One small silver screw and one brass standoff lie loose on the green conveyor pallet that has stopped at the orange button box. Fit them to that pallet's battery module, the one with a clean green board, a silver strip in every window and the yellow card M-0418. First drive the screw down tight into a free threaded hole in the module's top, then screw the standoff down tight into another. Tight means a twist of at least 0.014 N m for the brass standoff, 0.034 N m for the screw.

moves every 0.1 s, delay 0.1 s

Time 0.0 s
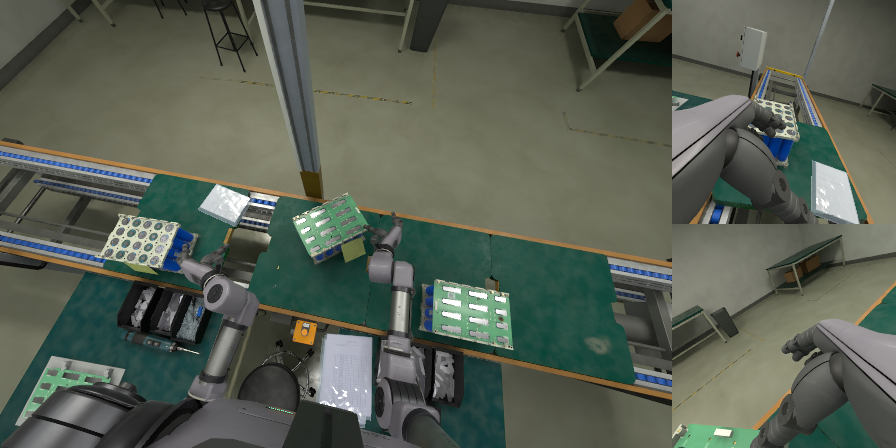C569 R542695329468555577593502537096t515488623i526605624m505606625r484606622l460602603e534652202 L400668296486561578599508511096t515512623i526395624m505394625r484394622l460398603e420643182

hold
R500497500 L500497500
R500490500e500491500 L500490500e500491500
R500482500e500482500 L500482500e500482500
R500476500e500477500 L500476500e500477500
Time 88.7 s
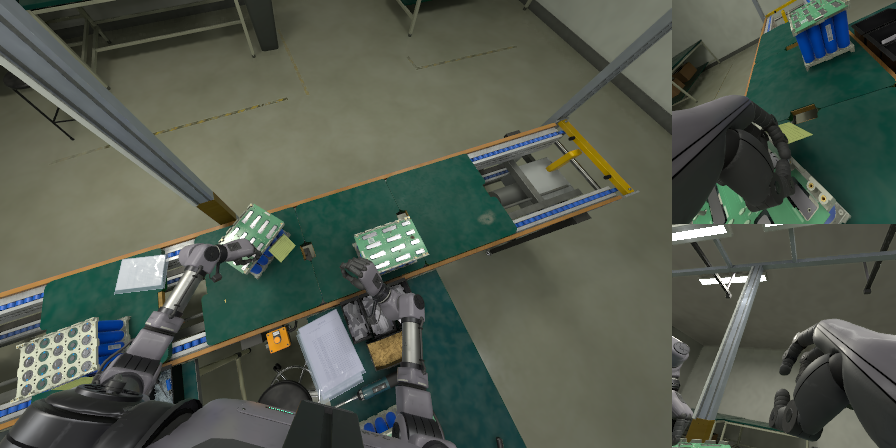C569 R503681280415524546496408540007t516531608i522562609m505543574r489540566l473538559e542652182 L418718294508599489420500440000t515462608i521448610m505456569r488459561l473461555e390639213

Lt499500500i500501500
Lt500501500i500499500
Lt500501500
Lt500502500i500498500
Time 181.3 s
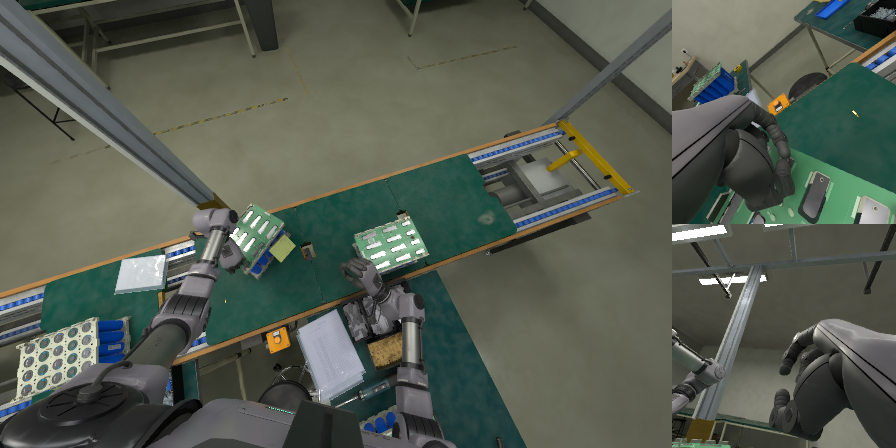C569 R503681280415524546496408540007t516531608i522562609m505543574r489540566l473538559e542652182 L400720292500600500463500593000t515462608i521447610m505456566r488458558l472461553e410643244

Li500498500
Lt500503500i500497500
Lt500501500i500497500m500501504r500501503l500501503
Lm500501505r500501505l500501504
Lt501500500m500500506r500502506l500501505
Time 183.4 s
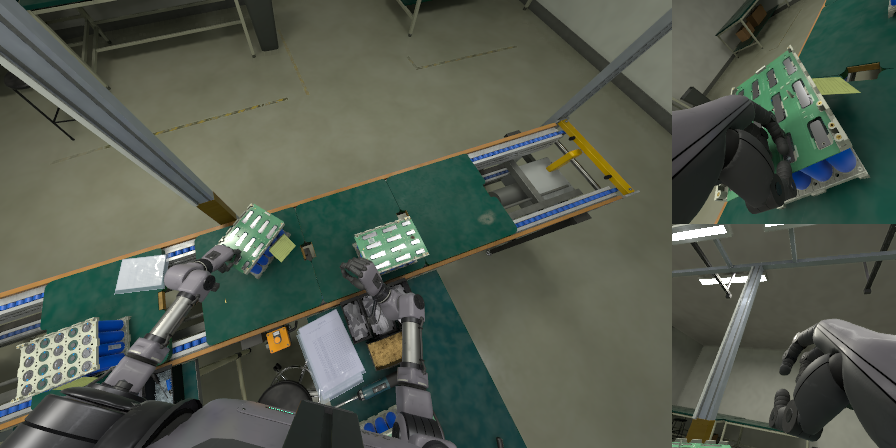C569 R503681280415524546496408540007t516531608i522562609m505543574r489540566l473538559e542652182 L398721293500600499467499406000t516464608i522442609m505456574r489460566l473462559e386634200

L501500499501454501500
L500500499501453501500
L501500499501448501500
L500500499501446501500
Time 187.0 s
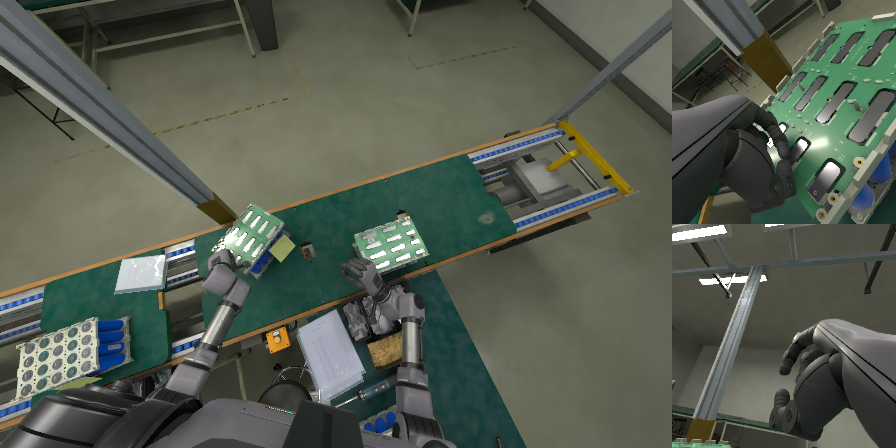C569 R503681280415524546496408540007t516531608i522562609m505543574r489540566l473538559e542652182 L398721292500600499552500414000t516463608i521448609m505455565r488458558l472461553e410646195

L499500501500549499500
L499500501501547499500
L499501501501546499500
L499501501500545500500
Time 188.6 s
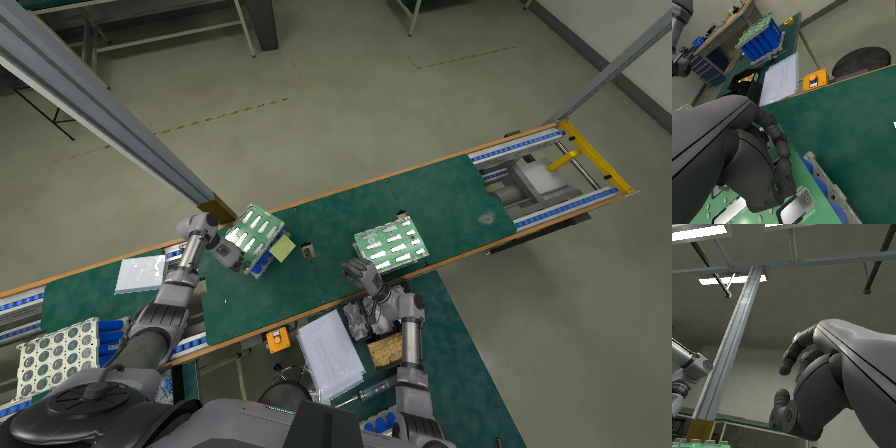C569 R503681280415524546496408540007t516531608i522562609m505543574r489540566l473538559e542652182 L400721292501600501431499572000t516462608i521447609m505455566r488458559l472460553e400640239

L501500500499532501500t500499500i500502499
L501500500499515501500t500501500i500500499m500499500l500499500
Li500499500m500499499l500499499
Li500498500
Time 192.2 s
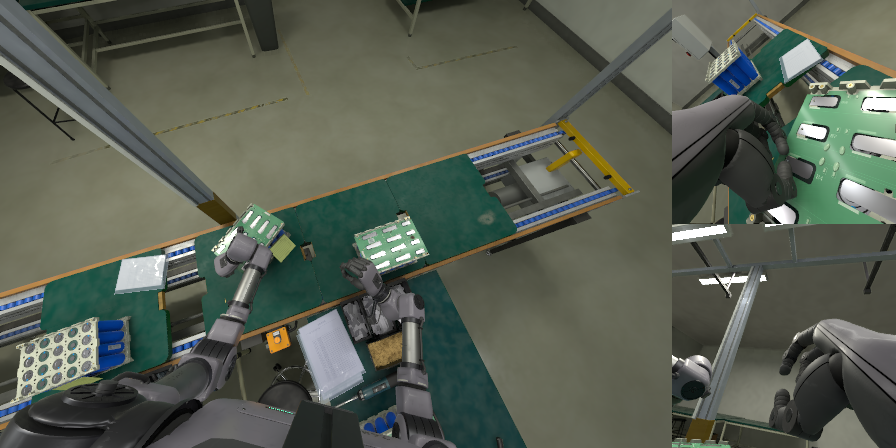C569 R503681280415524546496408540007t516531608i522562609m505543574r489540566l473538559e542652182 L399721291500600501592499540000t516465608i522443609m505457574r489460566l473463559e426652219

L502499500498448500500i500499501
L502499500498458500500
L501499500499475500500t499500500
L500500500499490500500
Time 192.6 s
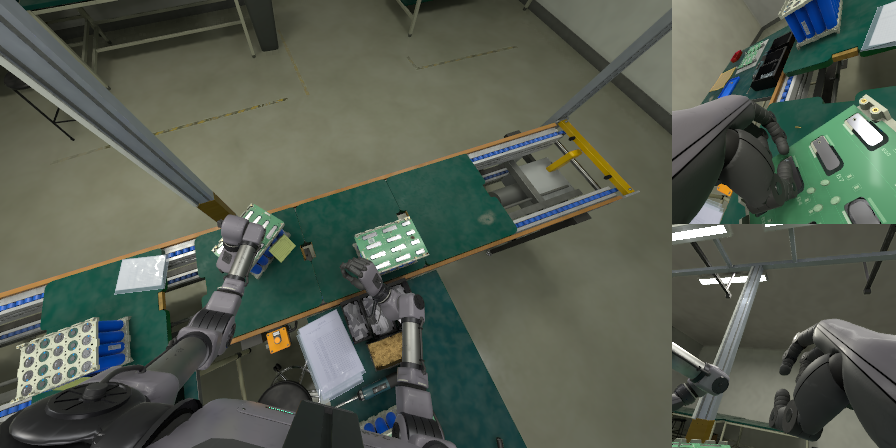C569 R503681280415524546496408540007t516531608i522562609m505543574r489540566l473538559e542652182 L399721291500600500547500588000t516465609i522442610m505457574r489460566l473463559e424649236

hold
L501500500
Lt501498500i500502500
Lt501495500i500505500
hold
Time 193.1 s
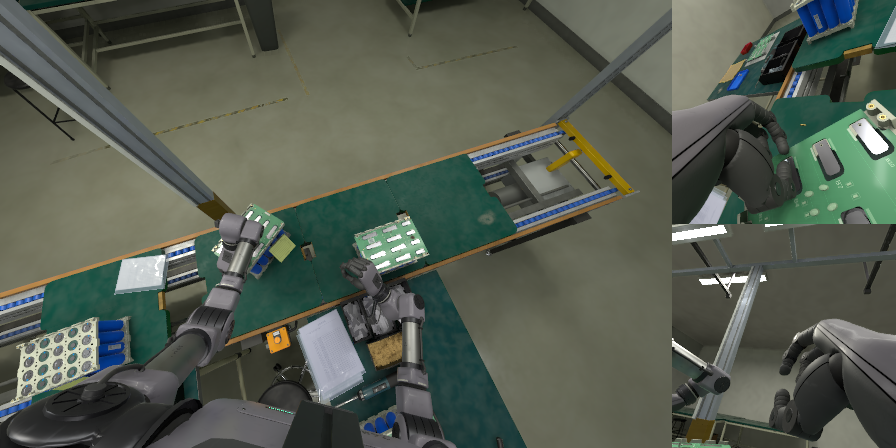C569 R503681280415524546496408540007t516531608i522562609m505543574r489540566l473538559e542652182 L400721291500600500544500590000t515464608i522442610m505457574r489460566l473463559e423649238

Lt500501500i499505500
Lt500499499i500502499
Lt501496497i500503497m500500499r500500499l500500499
Lt501494497i500503497m500500498r500500498l500500498
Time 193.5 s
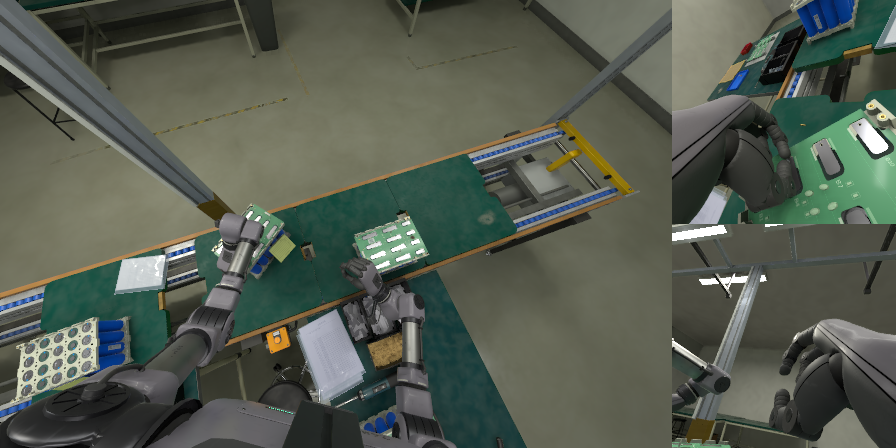C569 R503681280415524546496408540007t516531608i522562609m505543574r489540566l473538559e542652182 L400720291500600500544500590000t515463608i521448609m505457574r489460566l473463559e423649238

Li500503498
L499500500500501500500m500500498r500500498
L499500500500508500500l500499499
L499500499500516500500
L499500499500525500500m500500499
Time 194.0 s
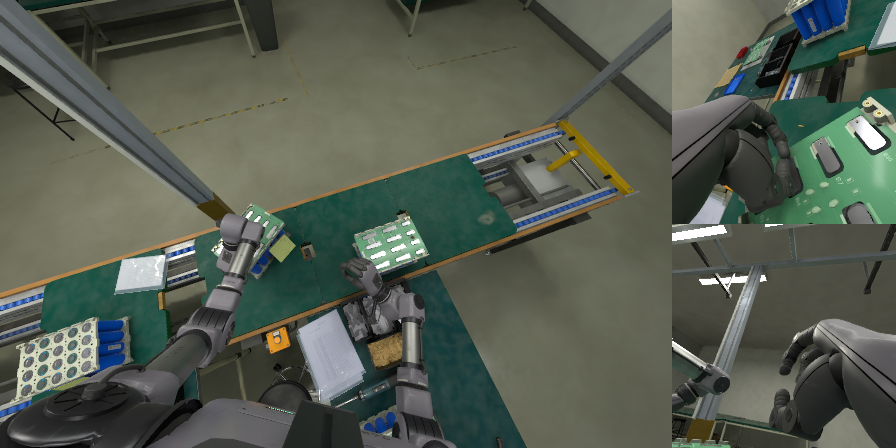C569 R503681280415524546496408540007t516531608i522562609m505543574r489540566l473538559e542652182 L399720291500600500550500587000t515462608i521447609m505457571r489460563l473462557e423649237

L498500499500531500500
L498500499500538500500
L498501499501542500500
L498501500501546500500
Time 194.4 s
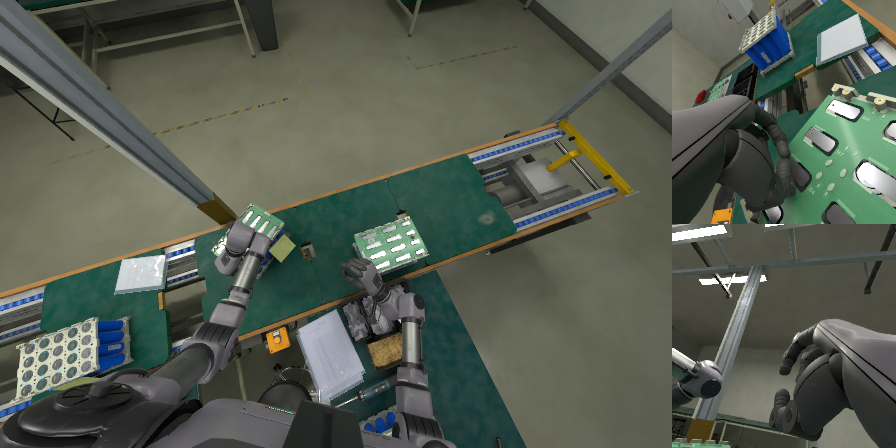C569 R503681280415524546496408540007t516531608i522562609m505543574r489540566l473538559e542652182 L399720291500600499584500555000t516463608i521447609m505457570r489460563l473462557e426651228

L498500500500547500500
L497500500500550500500
L497500500501549500500t501494498i500504498m500500499r500500499l500500499
L497500501501549500500t501493497i500505497r500499498
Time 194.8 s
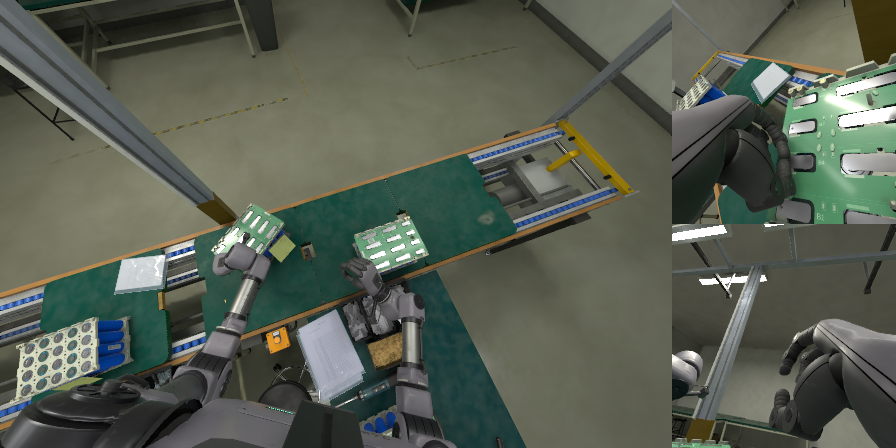C569 R503681280415524546496408540007t516531608i522562609m505543574r489540566l473538559e542652182 L398721291500600499599500490000t516462608i521448609m505457570r489460563l473462557e424652212

L498500501501547500500
L498500501501542500500t501491496i500506496m500500499l500500499
L498500501501533500500r500500499
L498500501501519500500t501490496i500507496m500499498l500500499
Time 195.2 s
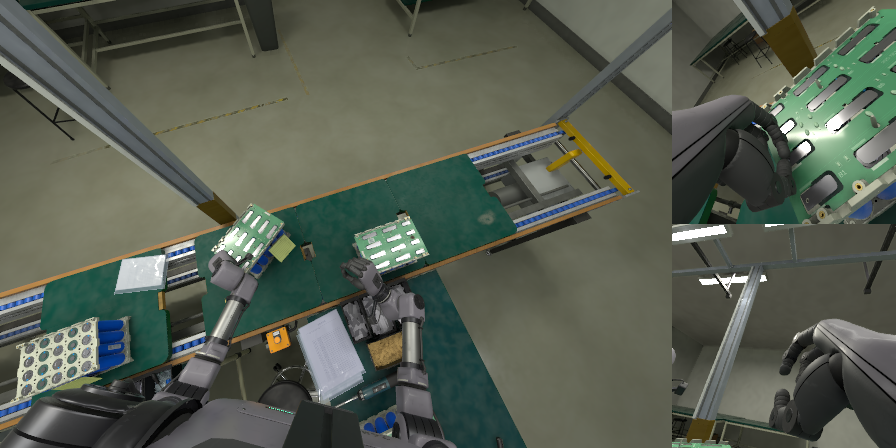C569 R503681280415524546496408540007t516531608i522562609m505543574r489540566l473538559e542652182 L398720291499600500575500434000t516462608i521448609m505457569r488459561l473462555e415648198

Lt501490495r500500499
Lt501489495i500508495r500500499
hold
L498500501500502499500t501488494i499509494m500500499r500500499l500499499
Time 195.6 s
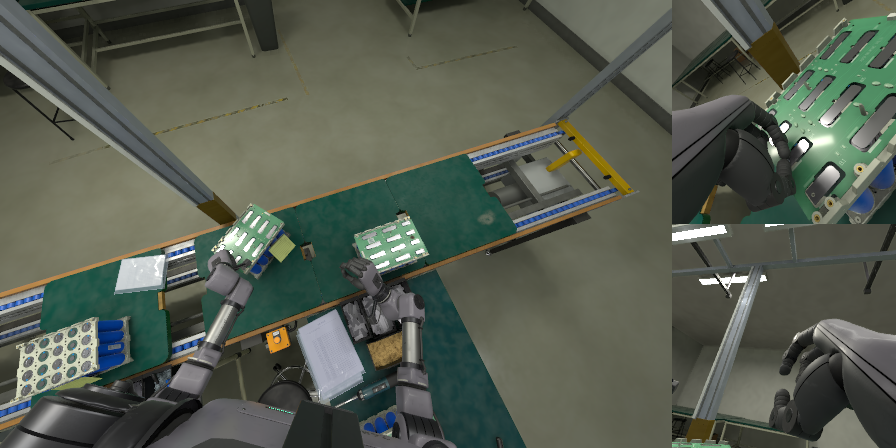C569 R503681280415524546496408540007t516531608i522562609m505543574r489540566l473538559e542652182 L398720292499600500567501426000t516462609i521448609m505456567r488459560l473462555e412646195

L498500501500513499500
L498501502500527500500t502487493i499511493m500500498r500499499l500499499
L498501502500540500500
L499500502500549499500t502485492i499511492r500499499l500500499
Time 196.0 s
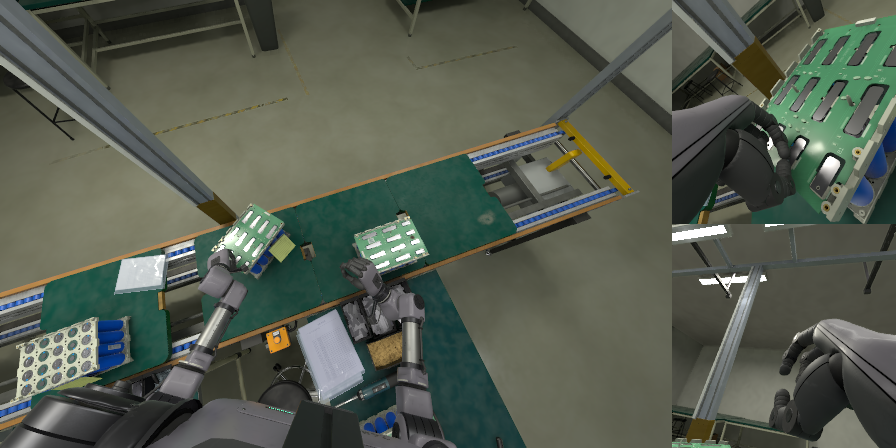C569 R503681280415524546496408540007t516531608i522562609m505543574r489540566l473538559e542652182 L398720292499600500546500411000t515462608i521448609m505456566r488458559l472461554e408644194

L499500502500549499500
L499500502500546500500t503484491i499513491m500500499r500500499l500500499
L499501502500544500500
L499501502500543499500t503483490i499514490r500500499l500499499
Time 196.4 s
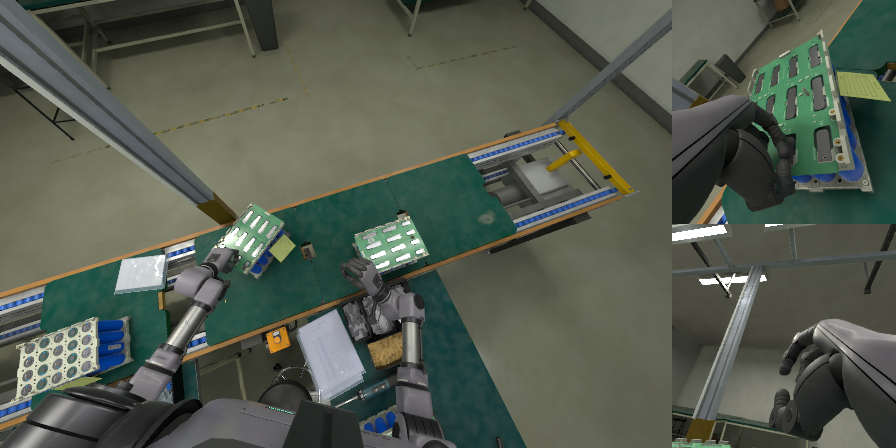C569 R503681280415524546496408540007t516531608i522562609m505543574r489540566l473538559e542652182 L398720292499600500480500402000t515462608i521448609m505456565r488458558l472461553e393637195

L500501502499540499500
L500500502500534499500t503482489i499515489m500499499r500499499l500500499
L500500502500526499500
L500500502500514499500
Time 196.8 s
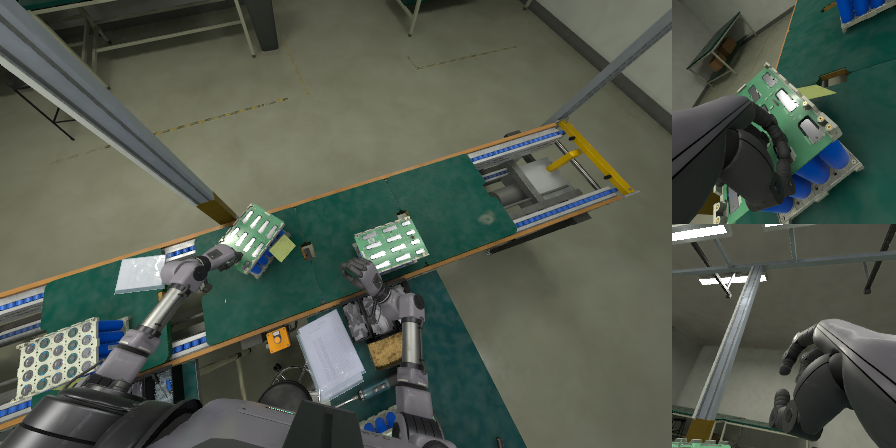C569 R503681280415524546496408540007t516531608i522562609m505543574r489540566l473538559e542652182 L399720293499600501434500425000t515462608i521448609m505455564r488457557l472460552e382631205

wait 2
Lt503483490i499514490m500500499r500500499
Lt501492496i499507496
Lt500501500i500500501m500500501r500500501
Li500499500m500500501r500500501
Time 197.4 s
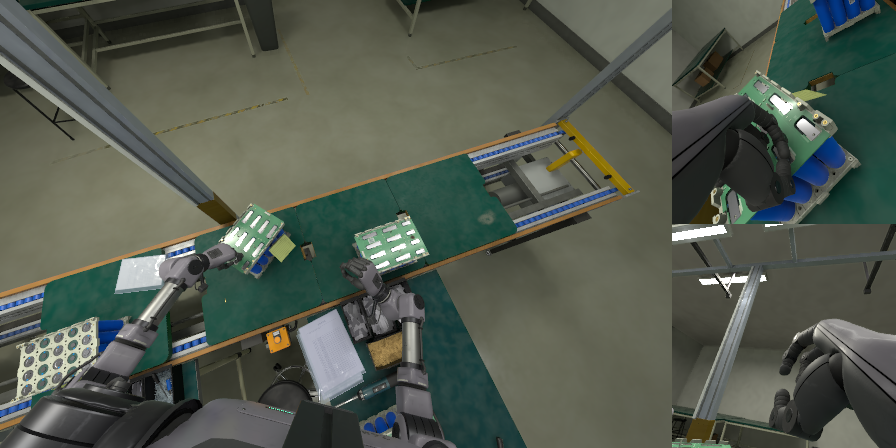C569 R503681280415524546496408540007t516531608i522562609m505543574r489540566l473538559e542652182 L399720293500600500428500430000t515462608i521448609m505455563r488457556l472460551e381631208

Lt500501500
Lt500501500i500498500
Lt500503500i500495500m500501503r500501502l500501502
Lt500507500i501492500m500501505r500502504l500501504
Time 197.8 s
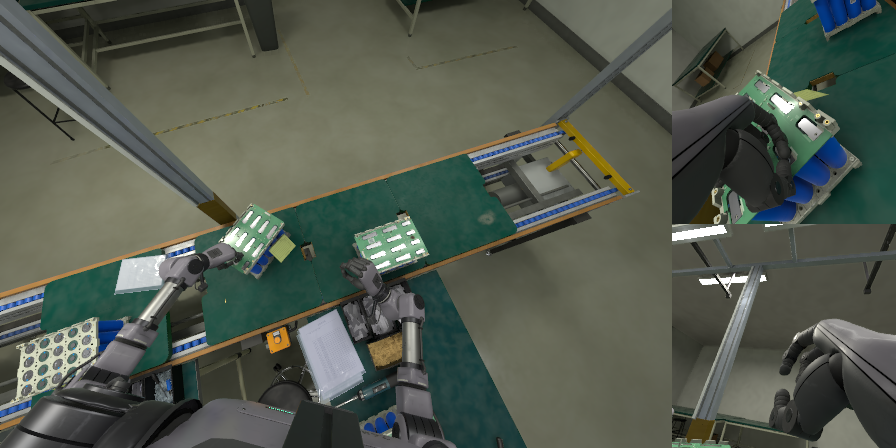C569 R503681280415524546496408540007t516531608i522562609m505543574r489540566l473538559e542652182 L399720293500600500428500430000t515463608i521447609m505455564r488457557l472460551e381631208

Lt500506500i501493500m500500506r500501505l500501505
Lm500500506r500501505l500501505
Lm500501505r500501505l500501504
L500500500500501500500
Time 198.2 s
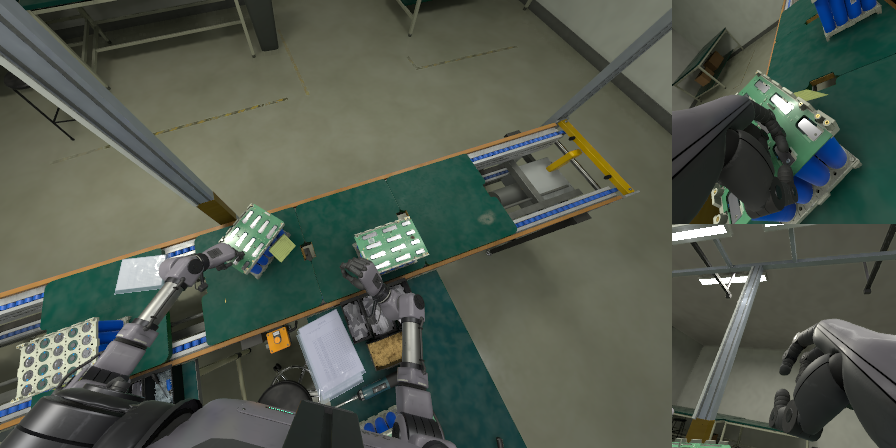C569 R503681280415524546496408540007t516531608i522562609m505543574r489540566l473538559e542652182 L399720293500600500429500430007t515469608i522439609m505456570r488459562l473462557e381631208

Lr500501502
Lt500499500m500500501l500500501
L500499500
L500495500
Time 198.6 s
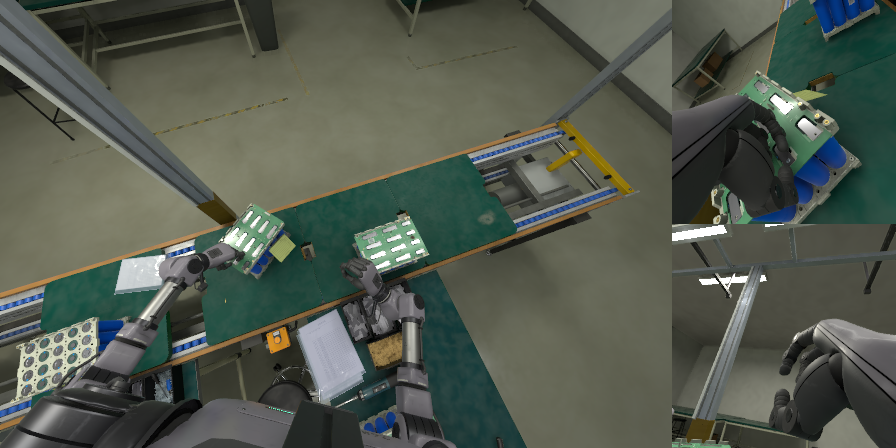C569 R503681280415524546496408540007t516531608i522562609m505543574r489540566l473538559e542652182 L399720293500600500428500431007t515469608i522439609m505457574r489460566l473462559e381631208

L499490500
L500485499
L500481500
L500485500
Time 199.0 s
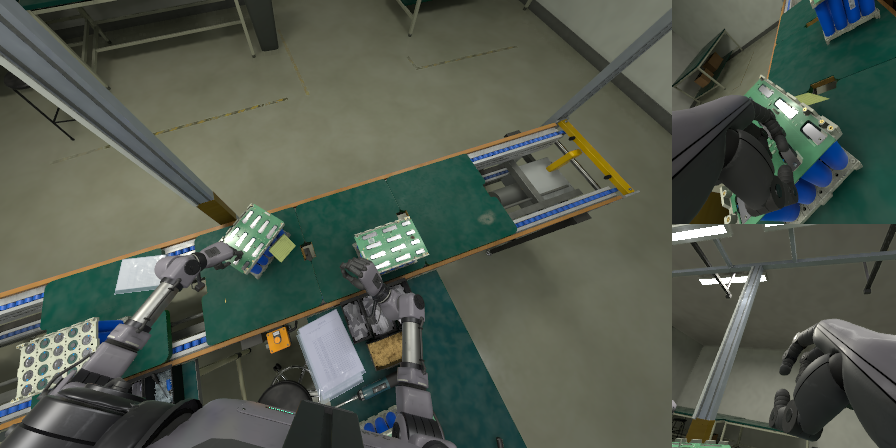C569 R503681280415524546496408540007t516531608i522562609m505543574r489540566l473538559e542652182 L399716293500600500428500431006t515469608i522439609m505457574r489460566l473462560e378628208

hold
hold
hold
L500509500500492500500
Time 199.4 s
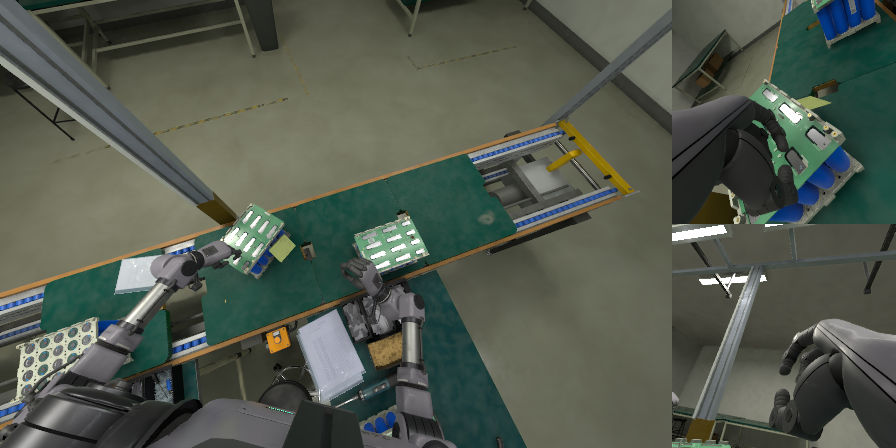C569 R503681280415524546496408540007t516531608i522562609m505543574r489540566l473538559e542652182 L399713293500600500428500431006t515469608i522439609m505457574r489460566l473462560e375625207

L499517500500484500500
L501520499500480500500t501495498i500504498m500500499r500500499l500500499
L500516500500479500500t500499500i500501500m500500501r500500501l500501500
L499509500500473500500t500498499i500502499m500500501r500500501l500501500
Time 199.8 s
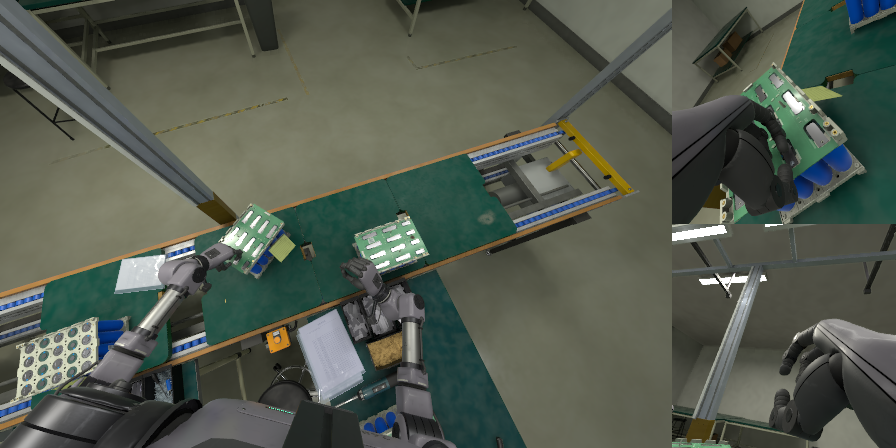C569 R503681280415524546496408540007t516531608i522562609m505543574r489540566l473538559e542652182 L399719293500600500444500417003t516467608i522441608m505457574r489460565l473462559e381630204

L499504499500466501500t501493497i500507497m500500498r500500498l500500498
L499501498500461501500t500501501i500499501m500500499r500500499l500499500
L500500498501458501500t501496499i500504499m500500498r500500499l500499499
L500500499501454500500t499503502i500497503m500500501r500500501l500500501
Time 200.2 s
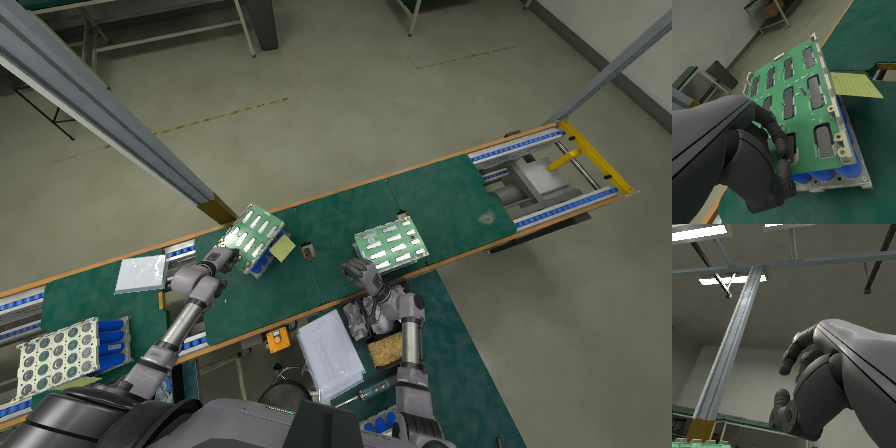C569 R503681280415524546496408540007t516531608i522562609m505543574r489540566l473538559e542652182 L398721292500600499489499401000t516464607i522443608m505457573r489460565l473462559e391636197

L500500498501451501500r500500501
L500500499500447501500
L500500498500445501500i500499500
L500500499500444501500i500499500
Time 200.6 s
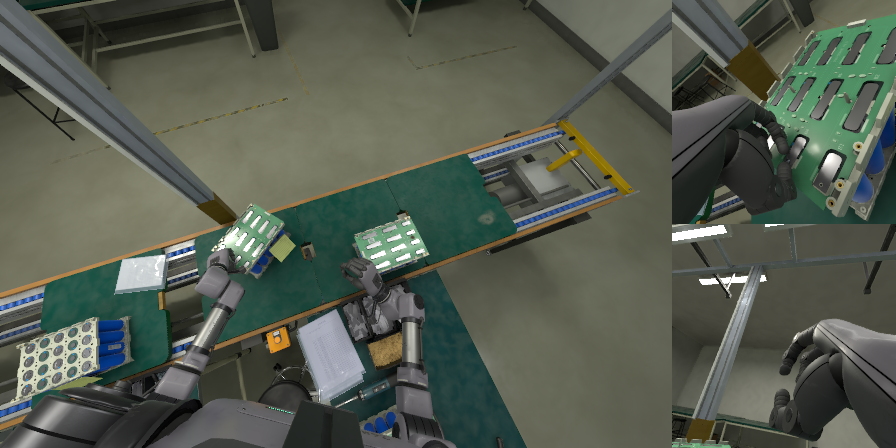C569 R503681280415524546496408540007t516531608i522562609m505543574r489540566l473538559e542652182 L398721292501600500555499417002t515466608i522442610m505457574r489460566l473463559e406644194

L500500498500445501500
L501500499500445501500
L501500498499445501500
L502500499499445500500
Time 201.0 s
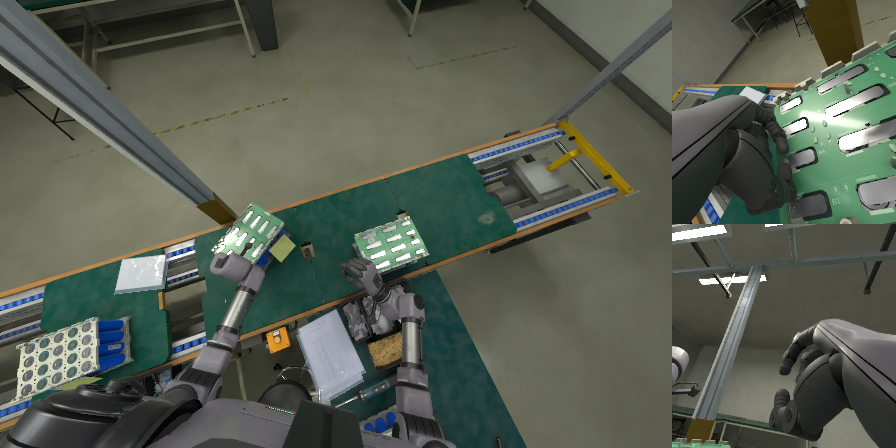C569 R503681280415524546496408540007t516531608i522562609m505543574r489540566l473538559e542652182 L398721291500600501598500479002t515466608i522441610m505457574r489460566l473463559e420650204

L502500499499445500500
L502500499498445500500
L502500499498445500500
L502500500498449500500
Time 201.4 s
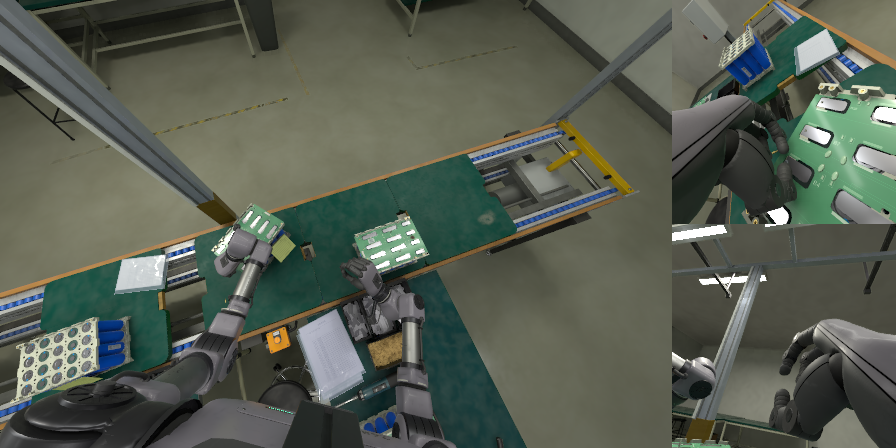C569 R503681280415524546496408540007t516531608i522562609m505543574r489540566l473538559e542652182 L399721291500600501585499553002t515466608i522441609m505457574r489460566l473463559e426652222

L502499500499456500500
L501499500499468499500
L501500500499485499500
L500500500499495499500
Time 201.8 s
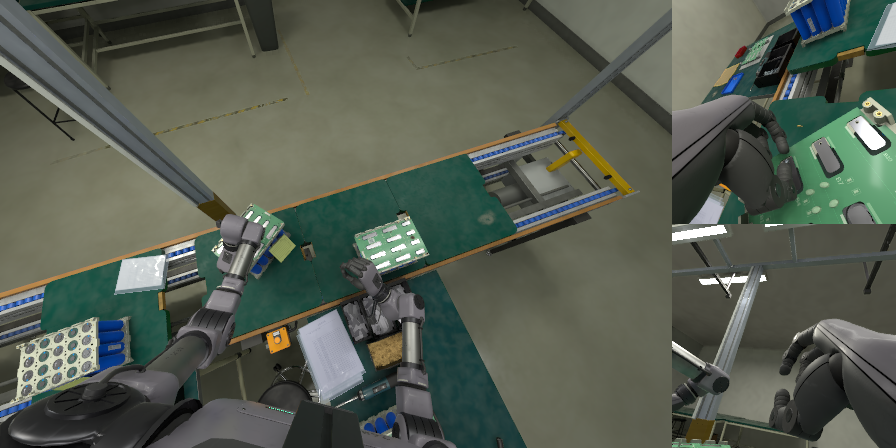C569 R503681280415524546496408540007t516531608i522562609m505543574r489540566l473538559e542652182 L399721291499600501545500589002t515466608i522441610m505457574r489460566l473463559e424649236

hold
hold
Lt501496500i500503500
Lt501495500i500505500
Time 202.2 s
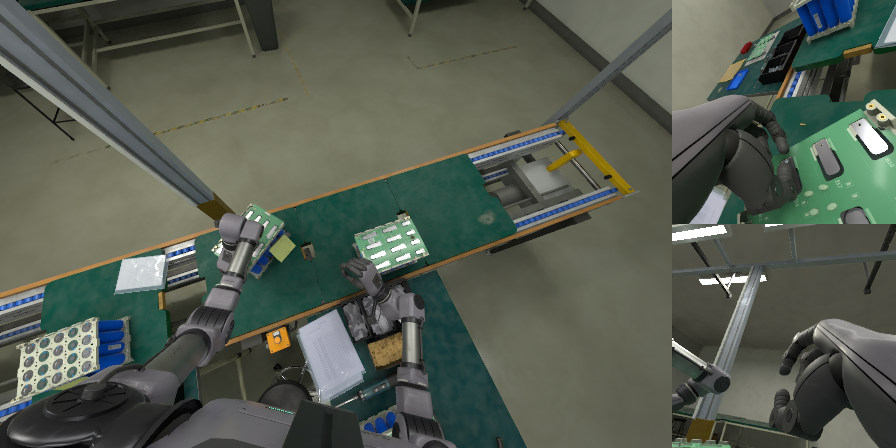C569 R503681280415524546496408540007t516531608i522562609m505543574r489540566l473538559e542652182 L399721291500600500544500590002t515466608i522441610m505457574r489460566l473463559e423649238

Lt500495500
Lt500496500i500505500
Lt500501500
Lt501497498i500503498m500500499r500500499
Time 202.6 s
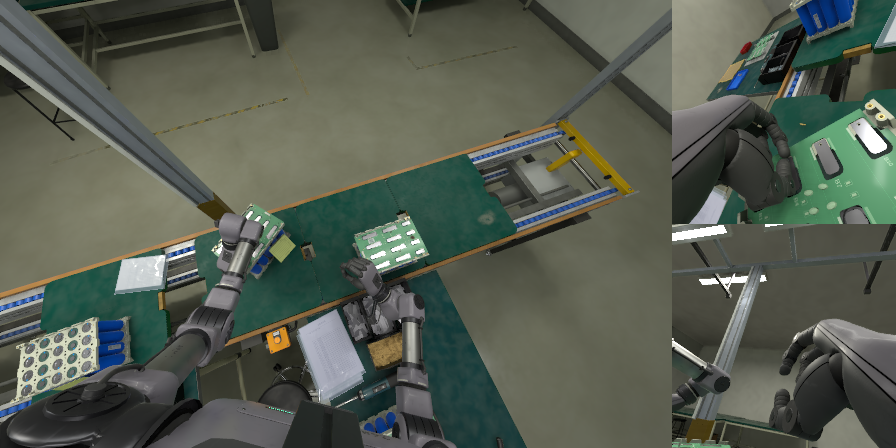C569 R503681280415524546496408540007t516531608i522562609m505543574r489540566l473538559e542652182 L400720291500600500544500590000t515462609i521447610m505457574r489460566l473463559e423648238

Lt502491494i500508493m500500497r500500497l500500498
Lt503484490i499513489
Lt503483490i499514489m500500497r500500497l500500497
Lt503482490i499516489m500500497r500500497
L500500499500508500500m500500497l500500498
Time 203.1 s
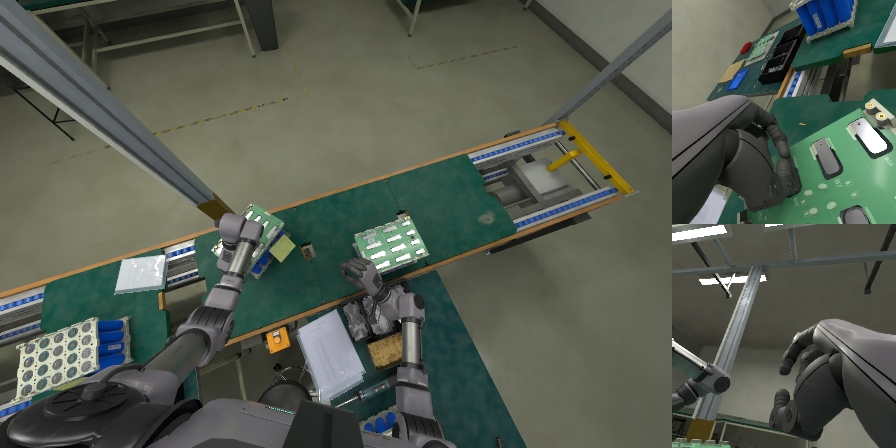C569 R503681280415524546496408540007t516531608i522562609m505543574r489540566l473538559e542652182 L400721291500600500544500590000t515462608i521447609m505457571r489460563l473463557e423648238

L499500499500521500500m500500497r500500497l500500498
L499500499500535500500t503486492i499512491m500500497r500499497l500500498
L498501499500546500500i499513491m500500497l500499498
L498501499500551500500t503484490i499514489m500500497r500499498l500499498
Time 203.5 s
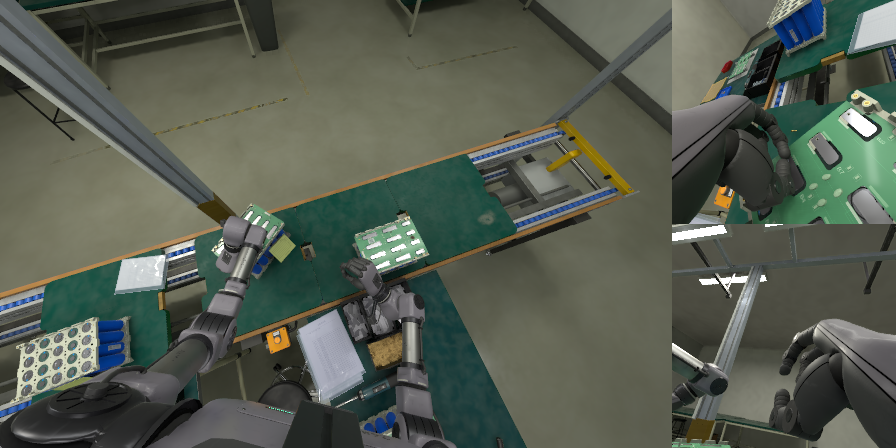C569 R503681280415524546496408540007t516531608i522562609m505543574r489540566l473538559e542652182 L399721291500600500566500576000t515462609i521448610m505456567r489460559l473462554e425650233

L497500499500554500500t504482489i499516488r500499498l500499498
L497500500500554501500m500499498
L497500500501553501500r500499499l500499499
L497500500501553500500m500499499r500499499l500499499
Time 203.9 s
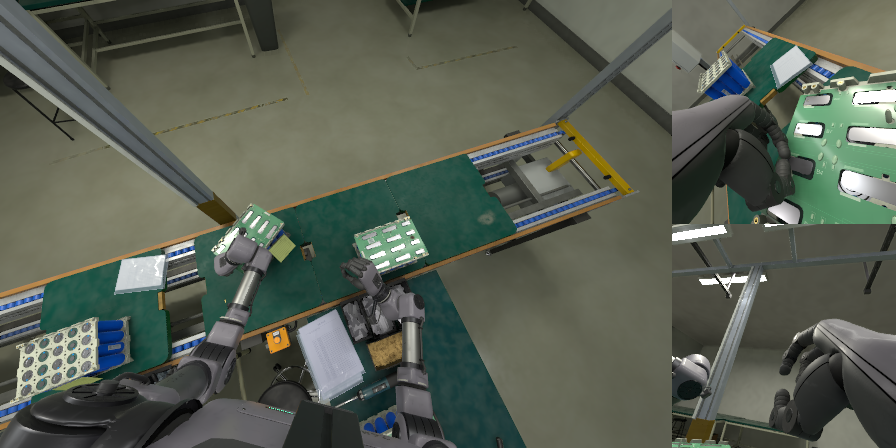C569 R503681280415524546496408540007t516531608i522562609m505543574r489540566l473538559e542652182 L399721291500600499599500513000t515462609i521448610m505456564r488458556l473461552e425652215

L497500501500553500500
L497500501500552500500
L497500502501553500500
L497500502501553499500
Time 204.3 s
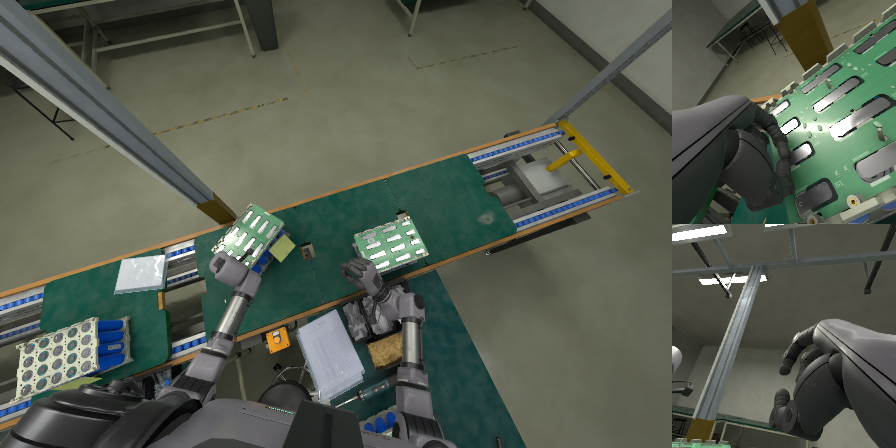C569 R503681280415524546496408540007t516531608i522562609m505543574r489540566l473538559e542652182 L398721291500600499582500442000t515462609i521448610m505455563r488457556l472460551e416648199

L498500502500553499500
L498500502500550500500
L498500502501547500500
L499500502501545499500
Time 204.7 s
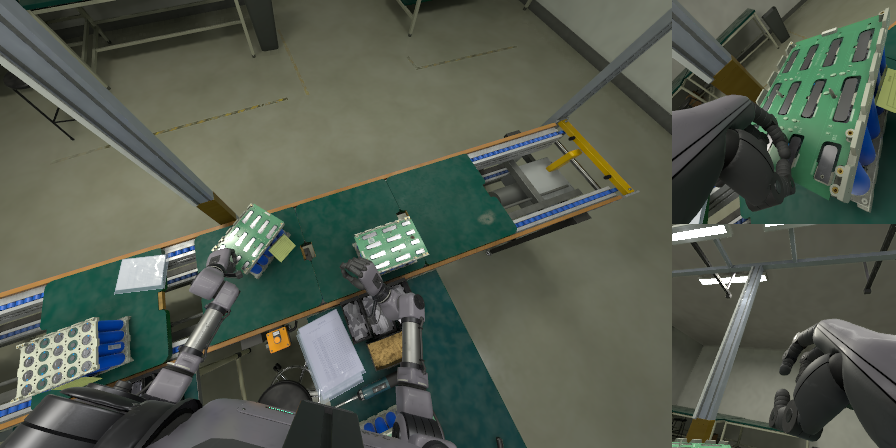C569 R503681280415524546496408540007t516531608i522562609m505543574r489540566l473538559e542652182 L398721292500600499522499402000t515462609i521448610m505455563r488457555l472460551e401641193

L499500502500544499500
L499500502500544500500
L499500502500542500500
L500500502500539499500
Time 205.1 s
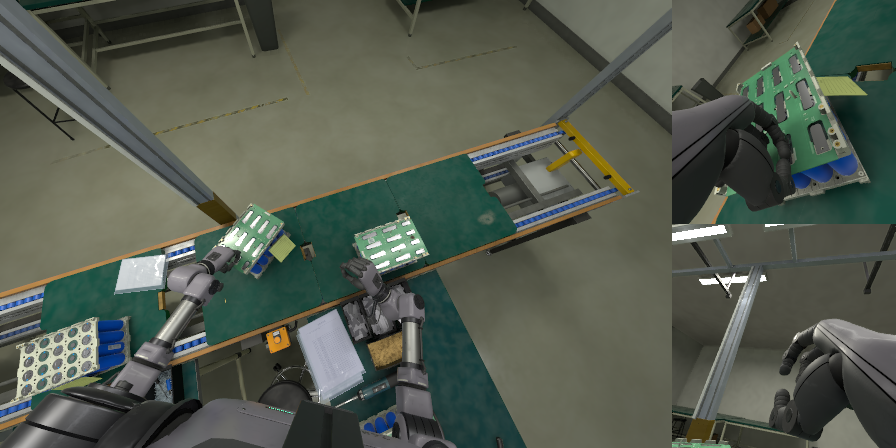C569 R503681280415524546496408540007t516531608i522562609m505543574r489540566l473538559e542652182 L399721292499600500460499408000t515462608i521448610m505455563r488457555l472460551e386634199

L500500502500527499500
L499500502500513499500
hold
hold
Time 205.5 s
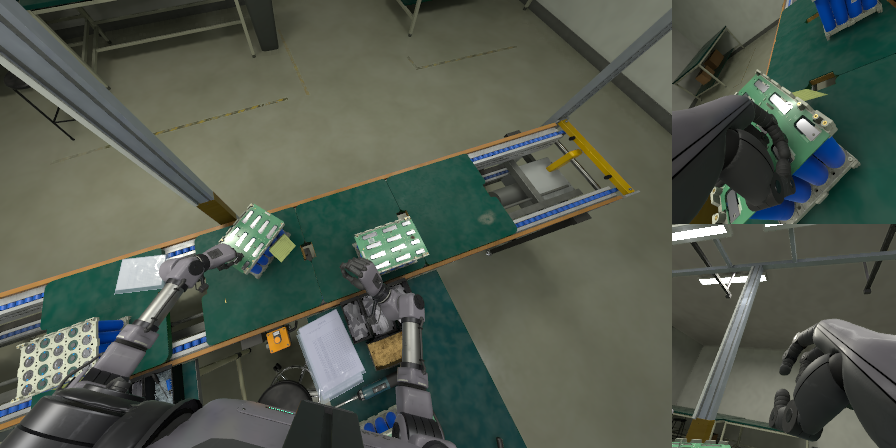C569 R503681280415524546496408540007t516531608i522562609m505543574r489540566l473538559e542652182 L399721293500600500429500430000t515462608i521448610m505455563r488457555l472460551e381631208

Lt503484491i499515489l500499500
Lt501493496i499507495
Lt500501500i500500501l500501500
Li500499500l500501500
Lt500501500
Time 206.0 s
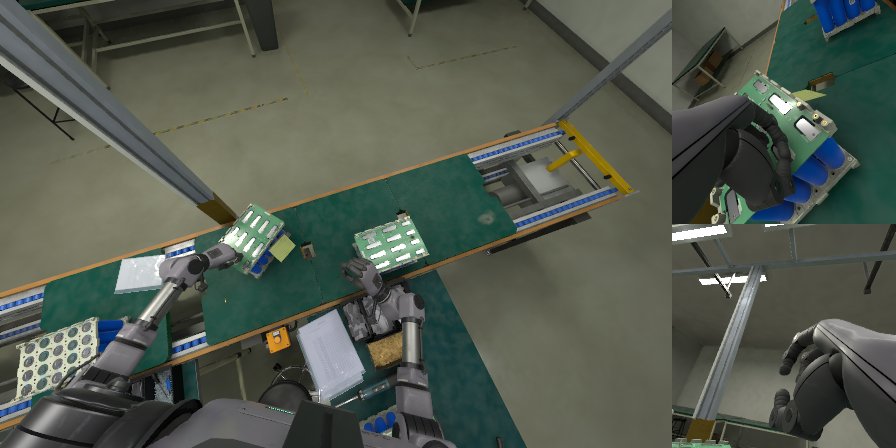C569 R503681280415524546496408540007t516531608i522562609m505543574r489540566l473538559e542652182 L399721293500600500429500430000t515462608i521448610m505455563r488457555l472460551e381631208

Lt500502500i500498500
Lt500503500i500497500
Lt500507501i501493500m500500502r500501502l500500501
Lt500510501i501492500m500501506r500501505l500501504
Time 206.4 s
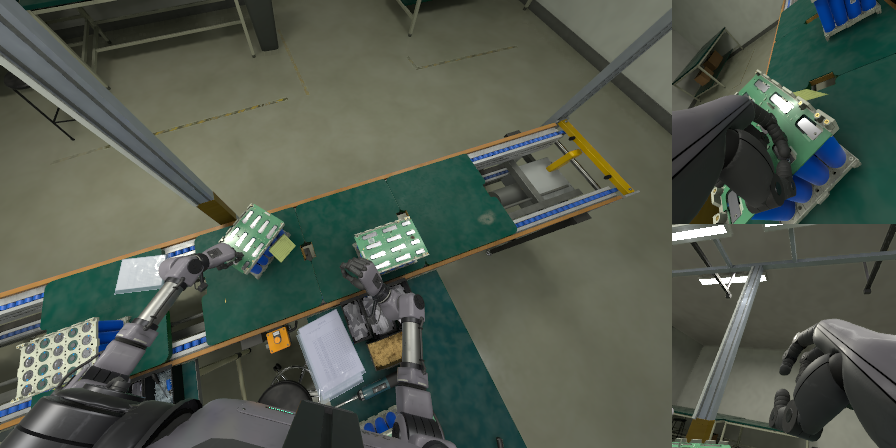C569 R503681280415524546496408540007t516531608i522562609m505543574r489540566l473538559e542652182 L399721293500600500429500430000t515464608i522445610m505455563r488457556l472461551e381631208

Lt500509501m500502507r500502507l500501504
Lt500507500m500501507r500502506l500501505
Lm500500505r500501505l500501505
Lm500500504
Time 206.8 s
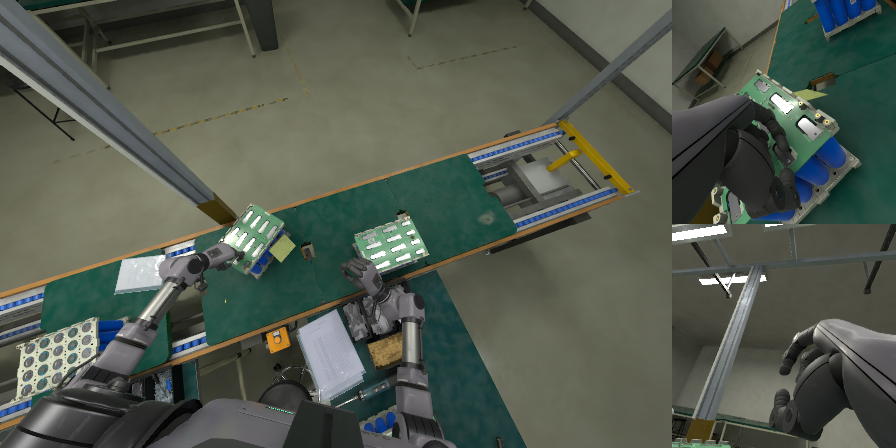C569 R503681280415524546496408540007t516531608i522562609m505543574r489540566l473538559e542652182 L399721293500600500429500430011t516474608i522438610m505457571r489460563l473462556e381631208

Lr500500503
L500499500t500496500
L500495500t500495500r500500501
L500490500t500495500
L500485500t500499499i500503499r500500499
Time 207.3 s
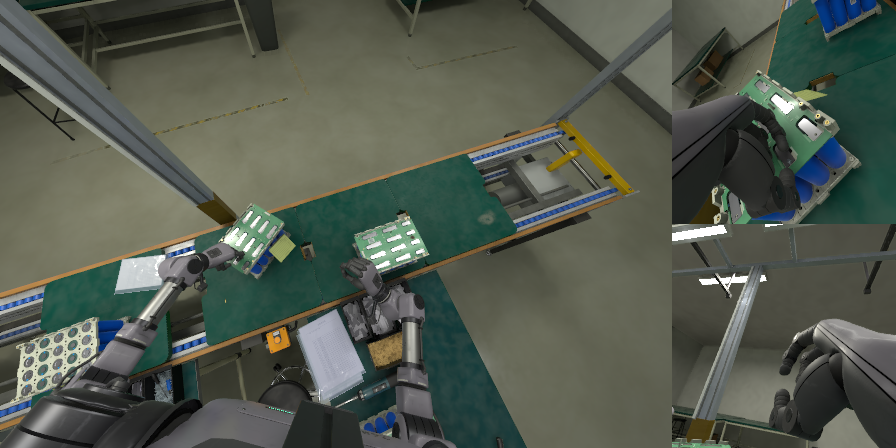C569 R503681280415524546496408540007t516531608i522562609m505543574r489540566l473538559e542652182 L399720293500600500429500430009t516472608i522438610m505457574r489460566l473463559e380630208

L500481500t500501500i500500499
L500484500t500501500i500500499
L500493500t500499500i500499500r500500501
Lt500498500r500500501
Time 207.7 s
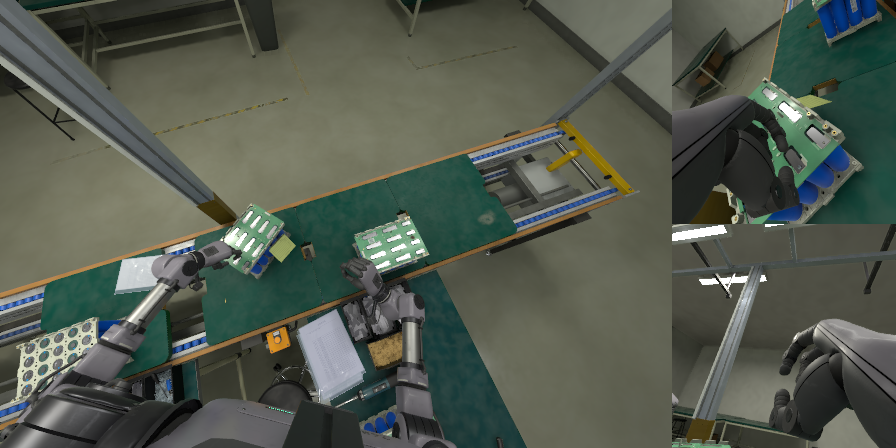C569 R503681280415524546496408540007t516531608i522562609m505543574r489540566l473538559e542652182 L398713293500600500429500430008t516471608i522439609m505457574r489460565l473463559e375625207

L501500500500501500500
L500500500
hold
hold
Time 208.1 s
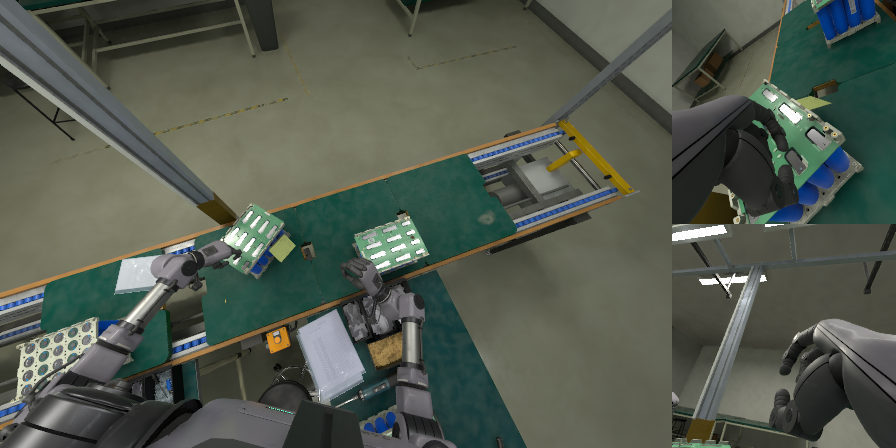C569 R503681280415524546496408540007t516531608i522562609m505543574r489540566l473538559e542652182 L399713293500600500428500431006t516469608i522438609m505457574r489460566l473463559e375625207

L500506500500494500500t500497500i500503500
L499515500500486500500t500497499i500503499r500500499
L500520499500481500500t500501500i500500501
L500518499500480500500t500499500i500501500
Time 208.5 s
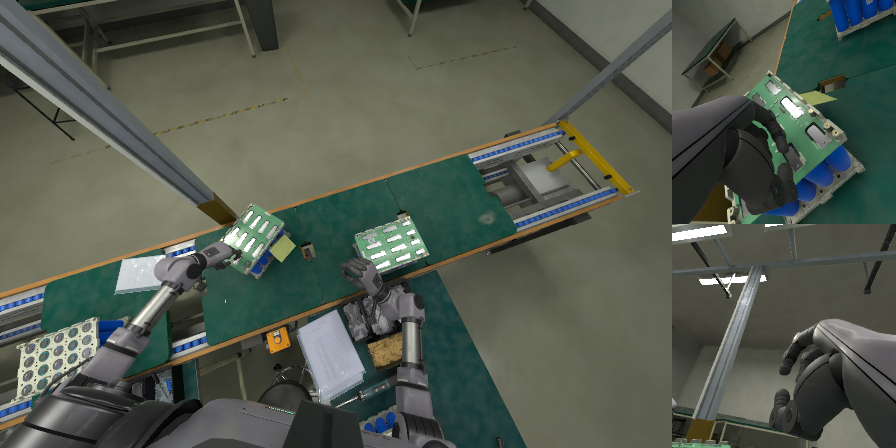C569 R503681280415524546496408540007t516531608i522562609m505543574r489540566l473538559e542652182 L398717293500600500437500422003t516467608i522441609m505457574r489460566l473463559e378628206

L500511499501475500500t501495498i500505498m500500499r500500499l500500499
L499505499500468501500t500501500i500501500l500500499
L500501498500462501500t500499500i500501500m500499500r500500501l500500501
L500500499501460501500t499501501i500498501l500500501
